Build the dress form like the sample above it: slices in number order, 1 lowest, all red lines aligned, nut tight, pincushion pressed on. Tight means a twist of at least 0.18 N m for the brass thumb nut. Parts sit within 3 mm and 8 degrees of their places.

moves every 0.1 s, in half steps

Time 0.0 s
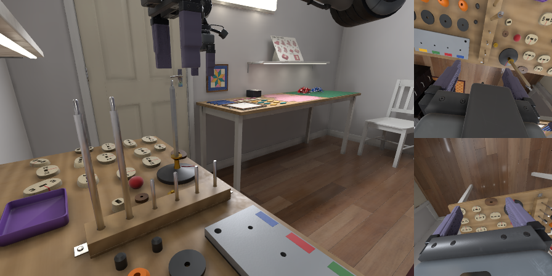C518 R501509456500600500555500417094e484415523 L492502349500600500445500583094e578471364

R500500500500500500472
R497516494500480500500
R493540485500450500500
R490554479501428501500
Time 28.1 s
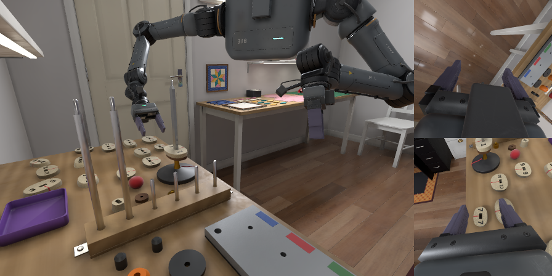C518 R455559447546559434418500443067e430460545 L580549392502593465449471419094e663521426

R454512595494498497500
R454512592496498496500
R460512581496498496500
R467510568497498497500
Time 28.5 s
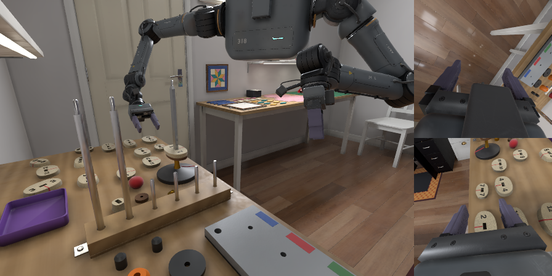C518 R444562469549555432419500442067e434457554 L580549392502593465449471419094e663521426

R482506538
R494502511
hold
hold
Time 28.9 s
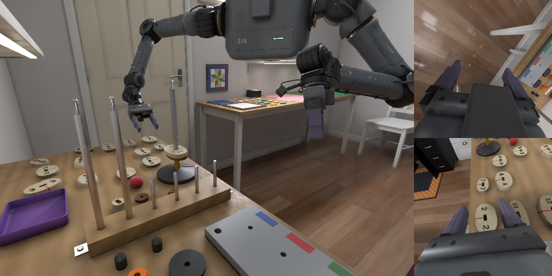C518 R443562473549555432419500441067e435456555 L580549392502593465449471419094e663521426

hold
hold
R500526500500502500505
R500554500
R501556499
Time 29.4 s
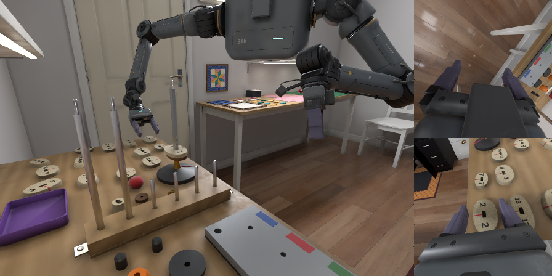C518 R443570473549555432419500442067e432459551 L580549392502593465449471419094e663521426

R501542499500500500495
R500526500500502500495
R499514501500502500495
hold
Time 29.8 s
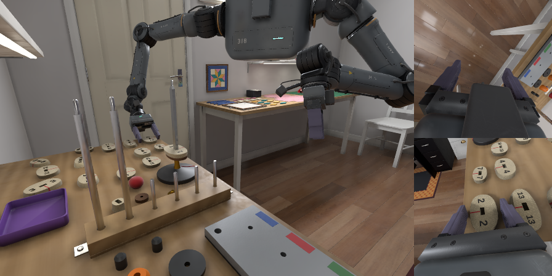C518 R443574472549554431418500442071e430462545 L580549392502593464449471419094e663521426

R501504501501500501495
R501504501501500501495
R499504499501500501495
hold
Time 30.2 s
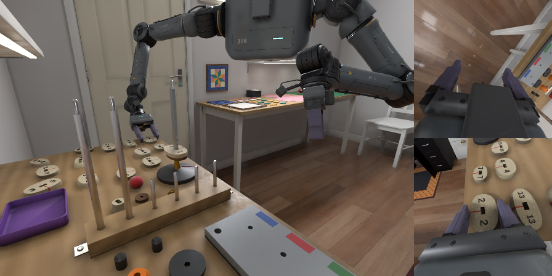C518 R443574473549554431418500442059e430462545 L580549392502593465449471419094e663521426

R500504500501500501495
hold
R499504499500500500495
hold
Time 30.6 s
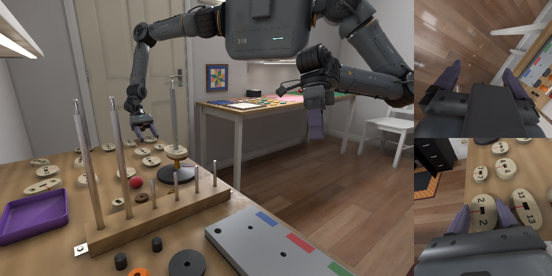C518 R443574473549554431419500442057e430462545 L580549392502593465449471419094e663521426

R500504497501502501495
hold
hold
hold
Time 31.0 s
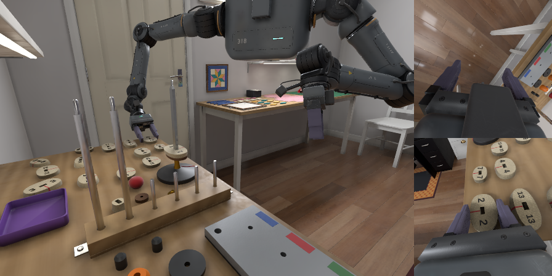C518 R443574473548554431418500442057e430462545 L580549392502593465449471419094e663521426

hold
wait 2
R504466493
R510430482
R518418462
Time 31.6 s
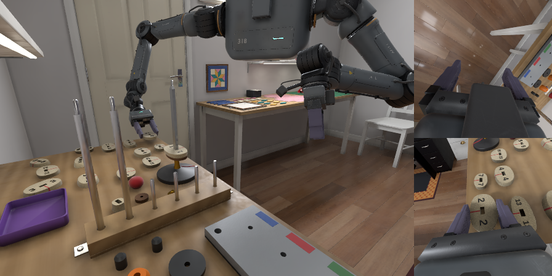C518 R444567471548555431418500443057e433458551 L580549392502593464449471419094e663521426

R528422440
R536426426
R537430425
R535432425
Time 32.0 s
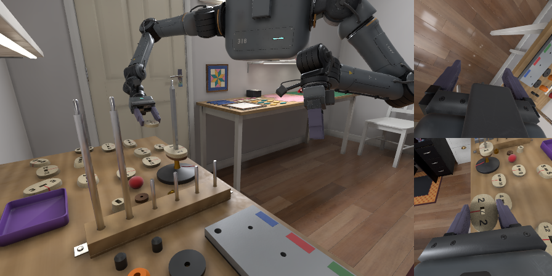C518 R451550456548555431418500443057e435455555 L580549392502593464449471419094e663521426

R533432426
R535430428
R536432426499502499500
R536432426
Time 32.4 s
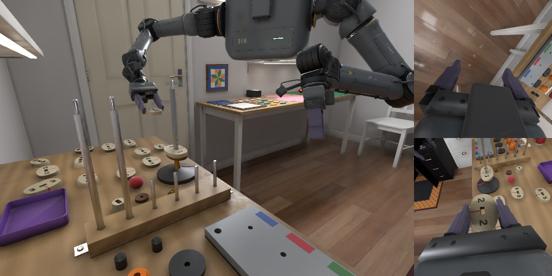C518 R459535439548554431418500443057e433455552 L580549392502593464449471419094e663521426

R535432428
R535430428
R536432426
R536432426
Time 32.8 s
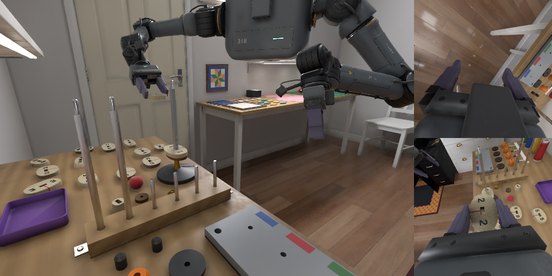C518 R466520423548554431418500443057e429457544 L580549392502593464449471419094e663521426

R533432426
R529440436
R525452449
R517470469
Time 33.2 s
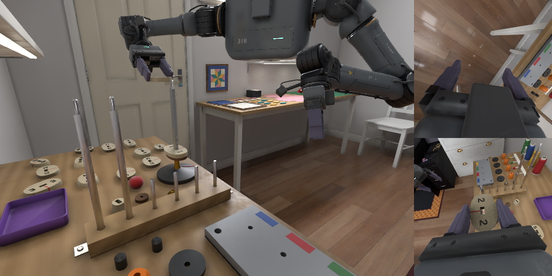C518 R473507409548554431418500443057e424458531 L580549391502593464449471419094e663521426

R507484484
R503494494
hold
hold
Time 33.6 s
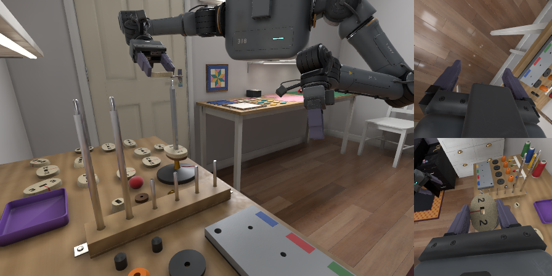C518 R474504407548554431418500443057e424458528 L580549392502593465449471419094e663521426

hold
R514502477
R529502456500502500500
R535500447
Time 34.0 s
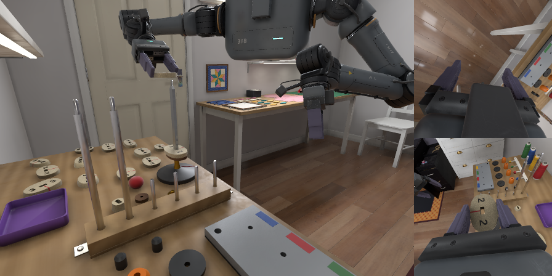C518 R478505401547554430417500444057e423458522 L580549392502593464449471419094e663521426

R533500452e492498436
R525502463e497500452
R515500476e498500467
R508502489
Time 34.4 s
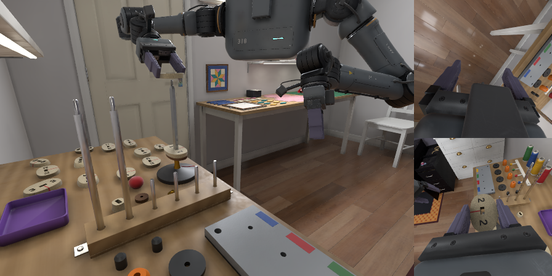C518 R483505393547554430417500444057e422459511 L580549392502593464449471419094e663521426

R501504496
R500510500
R499518501
R500526500
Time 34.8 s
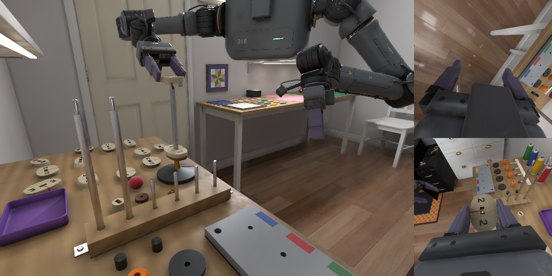C518 R483508393547554430417500444057e422459511 L580549392502593465449471419094e663521426

R501532501
R501534501
R500538500
R499550499
